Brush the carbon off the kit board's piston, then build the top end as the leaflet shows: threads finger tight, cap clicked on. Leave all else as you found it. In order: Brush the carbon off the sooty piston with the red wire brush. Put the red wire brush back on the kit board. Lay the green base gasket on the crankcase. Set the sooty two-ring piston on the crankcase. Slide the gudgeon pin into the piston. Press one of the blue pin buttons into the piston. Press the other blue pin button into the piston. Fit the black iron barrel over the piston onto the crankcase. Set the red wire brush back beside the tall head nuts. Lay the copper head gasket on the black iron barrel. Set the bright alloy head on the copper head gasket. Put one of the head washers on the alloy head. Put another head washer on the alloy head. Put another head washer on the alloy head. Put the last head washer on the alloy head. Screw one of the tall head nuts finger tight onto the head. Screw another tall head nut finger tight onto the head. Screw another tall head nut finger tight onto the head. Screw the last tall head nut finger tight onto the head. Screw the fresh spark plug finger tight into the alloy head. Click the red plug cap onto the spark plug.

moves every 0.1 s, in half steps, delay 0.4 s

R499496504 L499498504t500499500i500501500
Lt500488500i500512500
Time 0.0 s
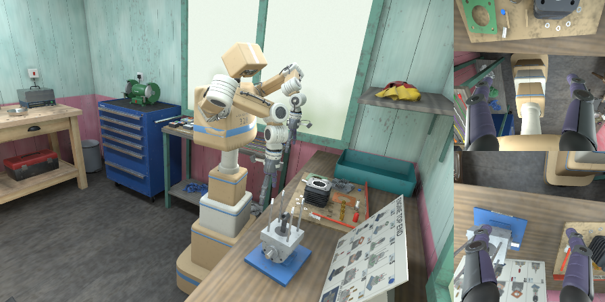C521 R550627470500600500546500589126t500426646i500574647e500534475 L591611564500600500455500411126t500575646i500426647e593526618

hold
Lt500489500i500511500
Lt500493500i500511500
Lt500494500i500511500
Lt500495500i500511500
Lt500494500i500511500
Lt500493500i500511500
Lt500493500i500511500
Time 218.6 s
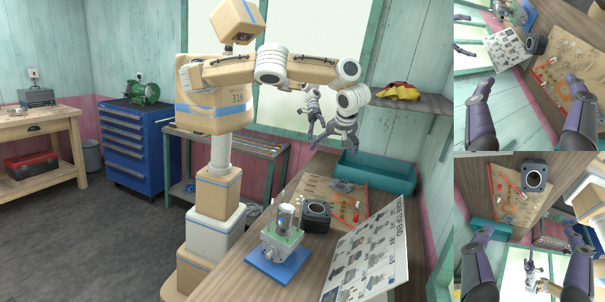C521 R600577463514585551402504520124t500430646i500570647e533509444 L615588547496563422494577563124t500571646i500430647e594543652

L489488458499526472500
L489488458502526471500e524488455
L489488458502526471500e522488455
L489488460499526472500
L489488460499526472500
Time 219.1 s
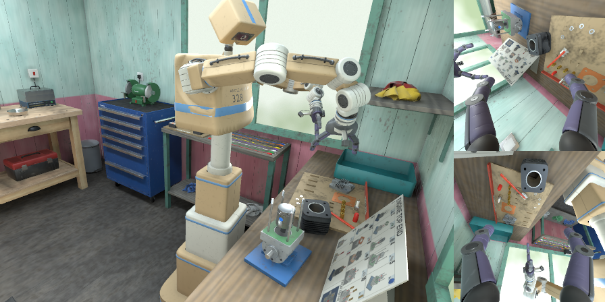C521 R600577463514585551402504520124t500430646i500570647e533509444 L613586536494564424530574560124t500571646i500430647e600544642

L489488460499526472500
L489488460501524473500
L491488461501524473500
L491486459499526472500
L489488460499528472500
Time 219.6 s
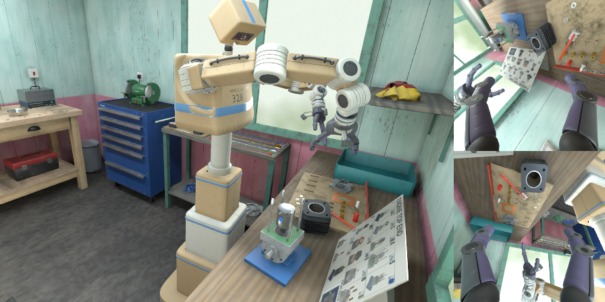C521 R600577463514585551402504520124t500430646i500570647e533509444 L611584525492566426562561548124t500571646i500430647e605542631

R495498502 L489488460499528472500
L491488461499528472500
L491488461499526474500
L491486461499526474500
L489488460499528474500
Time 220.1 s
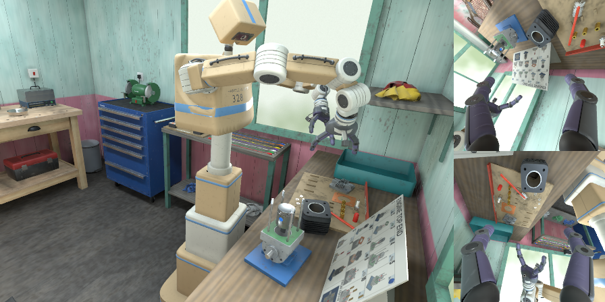C521 R600577462514585551402504520124t500430646i500570647e533509444 L609582515491568428584544532124t500571646i500430647e608539619

L489488460499528474500
L491488461499526474500
L492490463499526474500
L490490467498524476500
L490490473498520480500
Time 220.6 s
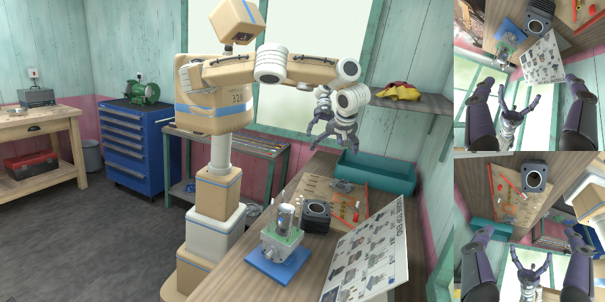C521 R600577462514585551402504520124t500430646i500570647e533509444 L607579502489570430598519504124t500571646i500430647e609535607

L493492483500514487500
L496494492501508492500
L496496499
hold
hold
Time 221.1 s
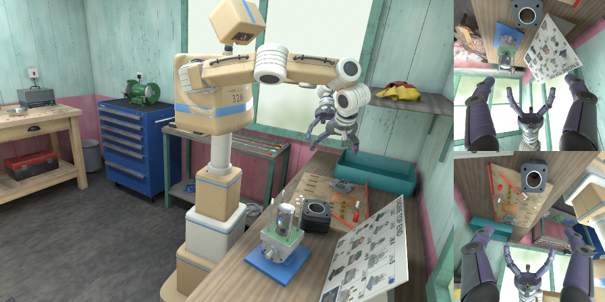C521 R600577462514585551402504520124t500430646i500570647e533509444 L606577493488571431599500483124t500571646i500430647e608530596

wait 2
R494498504
R494498506 L498498506
hold
L499498504
R494498504
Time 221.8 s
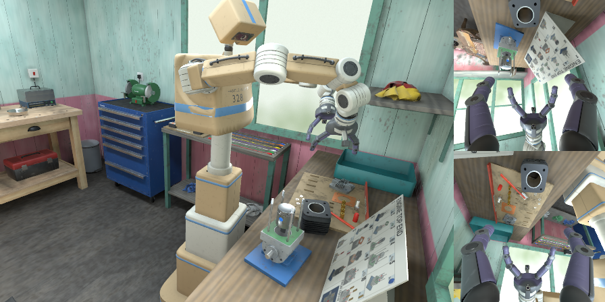C521 R600577462514585551402504520124t500430646i500570647e533509444 L605577492489572432598496480124t500571646i500430647e608529594

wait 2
R493502502 L497502503
R495512502e503516503 L497512503e499518497
R494524504e502526505 L497522501e499534496
R494534504e504538506 L497532501e499546496
R497538503e504544506 L497540501e499550496
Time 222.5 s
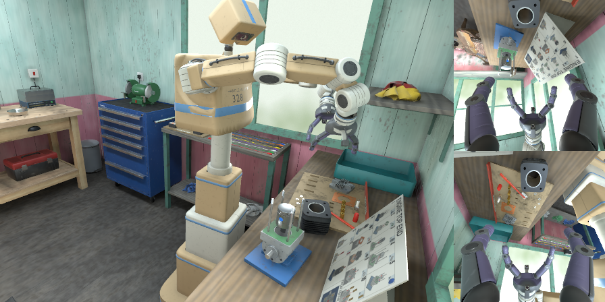C521 R600577463514585551402504520124t500430646i500570647e533509443 L606577493489572432598496480124t500571646i500430647e608529595

R495546502e505550504 L497548501e499556497
R495552502e505552504 L497552503e499558497
R495550502e505550504 L497548503e499554497
R495544502e506548506 L497542501e499550497
R495538502e506544506 L497538501e499546496
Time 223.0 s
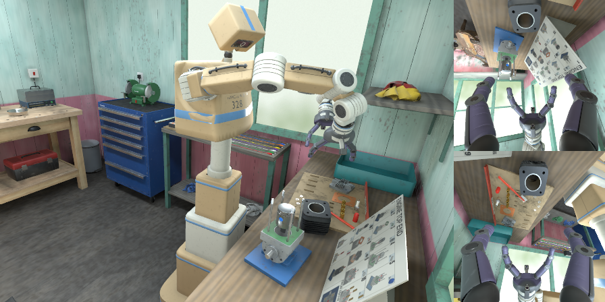C521 R600585463514585551402504520124t500430646i500570647e532516443 L606585493489572432598496480124t500571646i500430647e608538594

R497536503e506542506 L497536503e499542497
R497538503e506542506 L497538503e499542497
R495536502e506542506 L497538501e499542497
R495534502e504540506 L497534501e499540496
R495538502e504544506 L497536501e499544496
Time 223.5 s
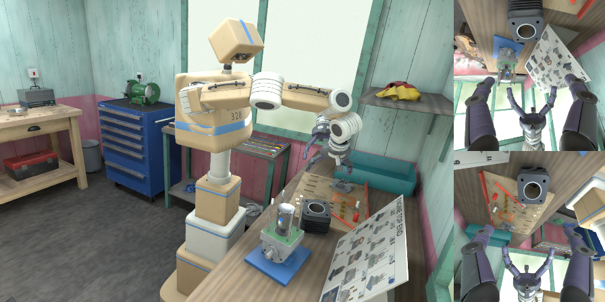C521 R600598463514585551402504520124t500430646i500570647e532528442 L606598493489572432598496480124t500571646i500430647e608553594

R495540502e506546506 L497538501e499546497
R497536503e506542506 L497536501e501542498
R497538503e507544505 L497538501e501544498
R495538502e507544505 L497538503e501546498
R495536502e505542504 L497534501e501542498
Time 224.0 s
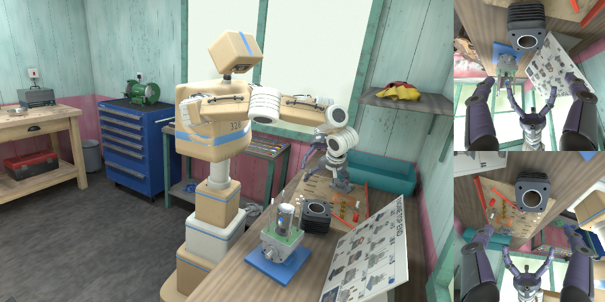C521 R600609463514585551402504520124t500430646i500570647e532539441 L605609493489572432598496480124t500571646i500430647e608565594

R495538502e505544504 L497538501e501544496
R497540503e507546505 L497540501e501548496
R497542503e507548505 L497542503e501550498
R497534503e505542504 L499534504e501546496
R495524502e505536504 L499524502e501538496
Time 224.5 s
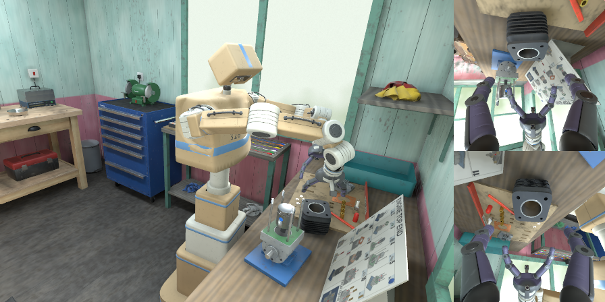C521 R600621463514585551402504520124t500430646i500570647e531550441 L605620493489572432598496480124t500571646i500430647e608577594

R495514502e504524506 L497514501e499526496
R497504503 L497504501
hold
hold
hold
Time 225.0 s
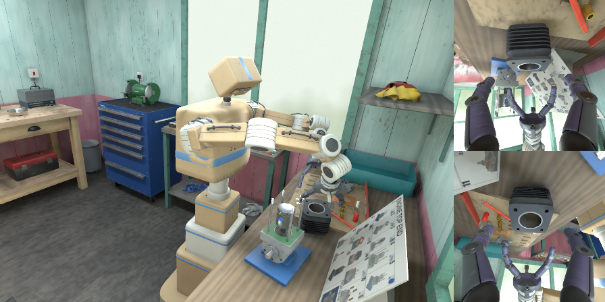C521 R600631463514585551402504520124t500430646i500570647e531561440 L606631493489572432598496480124t500571646i500430647e609589593

hold
R496518505 L497516497
R495536507 L494532492500498500500
R497544509502500501500 L496542488
R498544512 L496542486
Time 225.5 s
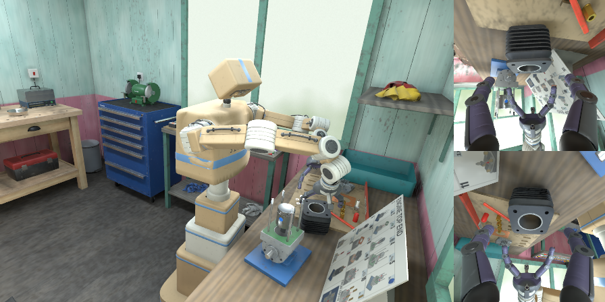C521 R600632463514585551402504520124t500430646i500570647e531561440 L606632493489572432598496480124t500571646i500430647e609590593

R499536515 L495536485
R498532516 L495528485
R499528515 L495524485
R501524515 L495522485
R501524515 L495520485
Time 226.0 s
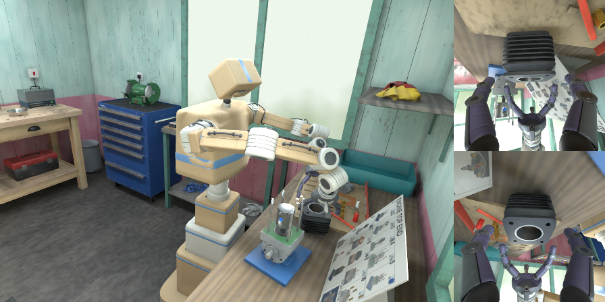C521 R600642465514584552402504520124t500430646i500570647e532567439 L605641489489572432598497480124t500571646i500430647e607595591

R500520513 L496518488
R497510509 L496510494
R496502505
L499498502
hold
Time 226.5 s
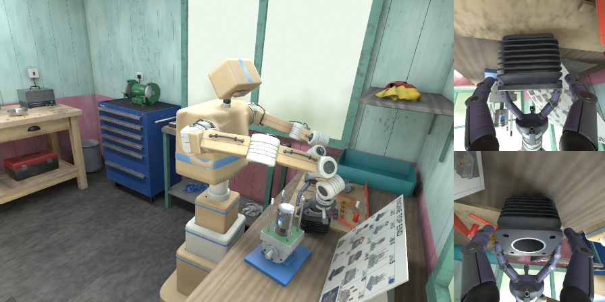C521 R601650468514584552402504520124t500430646i500570647e534572440 L604648485489572432598496480124t500571646i500430647e605598587

hold
Rt500506500i500496500 Lt500495500i500504499
hold
Li500504500
Rt500503500i500496500 Lt500497500i500505500
Li500505500
Rt500502500i500496499 Lt500498500i500505500
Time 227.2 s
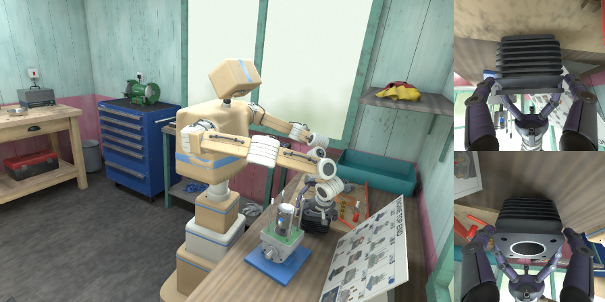C521 R601651469514584552402504520122t500431646i500569647e534573440 L604649484489572432598496480122t500570646i500431647e605599586

Rt500502500i500497499 Lt500497500i500505500
Rt500503500i500496500 Lt500497500i500505500
Rt500503500i500495500 Lt500497500i500505500
Rt500503500i500495500 Lt500497500i500501500
Rt500498500i500495500 Lt500497500
Rt500503501i500494501 Lt500498501i500507501
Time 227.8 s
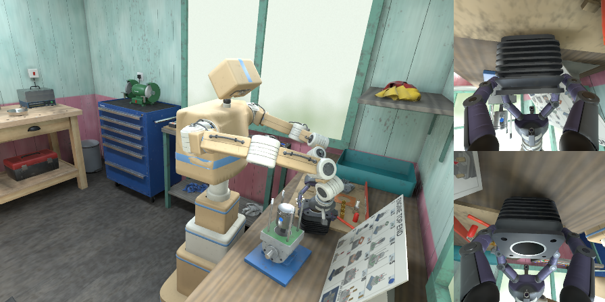C521 R601651469514584552402504520106t500438646i500561646e534573440 L604649484489572432598496481105t500562646i500440647e605599586

Rt500514501i500479501 Lt500488502i500522501
Rt500524501i500465499 Lt500479501i500536498
Rt500526500i500461497 Lt500475500i500540497
Rt500527500i500459496 Lt500474500i500541496
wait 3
L497494503
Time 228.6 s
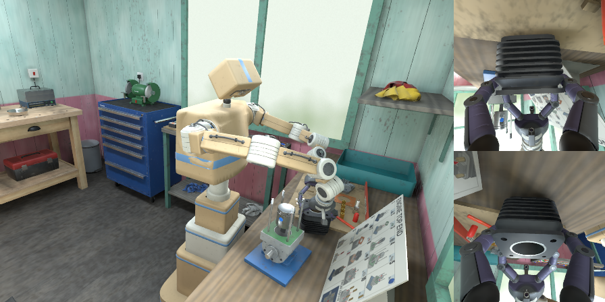C521 R601651469514584552402504520098t500442646i500556647e534573440 L604649484489572432598496480098t500558647i500443647e605599586

R497494501 L497492503
R497488501 L497488501
R497482503 L497482501
R497474503497500501500 L499476504496500501500
R496472505495500502500 L498472506
R497472508495502502500 L499474508493500502500
R499470508493502502500 L501476509490500503500
R499470508492500504500 L501478509492500504500
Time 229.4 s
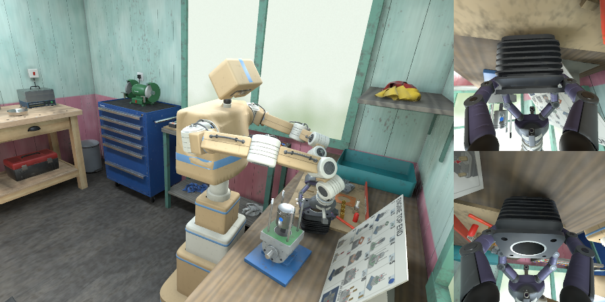C521 R601649469513584552402503520098t500442646i500556647e534573440 L604648484489572432598497480097t500557647i500443647e605599585

R499468508492500504500 L500472511492498504500
R499470508492500504500 L500476511492498504500
R498474506492500504500 L499480508492500504500
R498480506495502502500 L500484506494500504500
R497482503495502502500 L500486506495500502500
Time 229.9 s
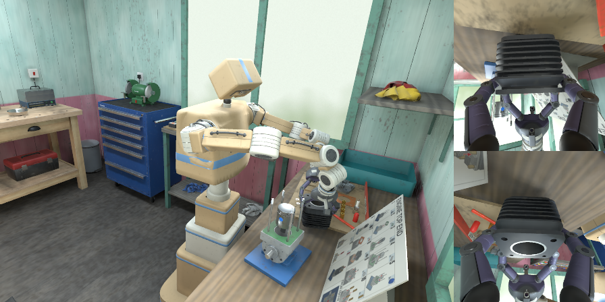C521 R602643470511588547402502519098t500442646i500556647e535567444 L605643485487567427598498480097t500557647i500443647e606599589

R497486503
L499492504
L497492503
R496492501
hold
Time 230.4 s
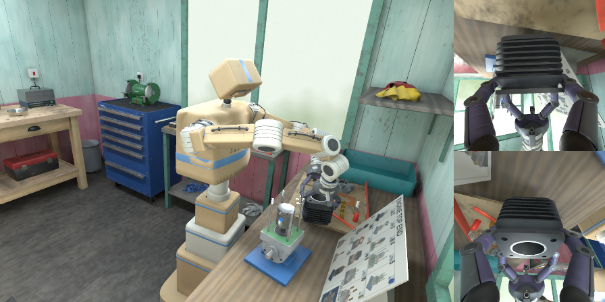C521 R602639471508590542402500519098t500442646i500556647e537563449 L605639486485563424598500481097t500557647i500443647e607600593

hold
hold
R496488501 L497488503
R496478501e505488510 L497480503e497486497
R496466501e505476510 L497468503e497474497
R495458502e505468510 L497458503e497466497
